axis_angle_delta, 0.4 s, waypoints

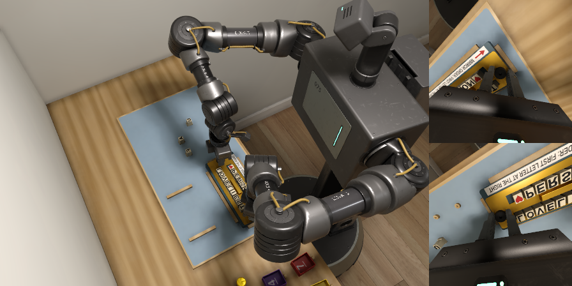R 409 -122 869, 0 0 -100, 8 100 0, 24. L 376 105 869, 0 0 -100, 67 74 0, 27. Base. Camera 655 539 2061, -18 -51 -84, -94 34 -1

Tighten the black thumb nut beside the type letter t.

right position: 0.0 0.0 -0.1; rotation: 0.00 0.00 -1.00 12.3; gripper: 0.0
left position: 0.0 0.0 0.0; rotation: 0.00 0.00 -1.00 12.3; gripper: 1.7
base: 0.0 0.0 0.0
